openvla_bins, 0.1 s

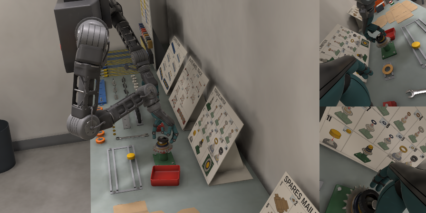R 16 142 1868, -15 95 27, 97 20 -14, 66, tips 15 6 124, 24 87 125, 6 87 125, -10 40 66. L -49 -42 2133, 10 91 41, -48 -32 82, 96, tips 15 12 123, 23 -106 124, 6 -106 125, -10 -40 66. Camera 1024, -9 -91 -41

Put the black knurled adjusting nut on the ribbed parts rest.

127 128 128 128 128 128 176 128 128 128 128 128 128 128 128 128 128 128 128 128 128 128 128 128 128 255 128 128 128 128 128 128 128 128 128 128 128 128
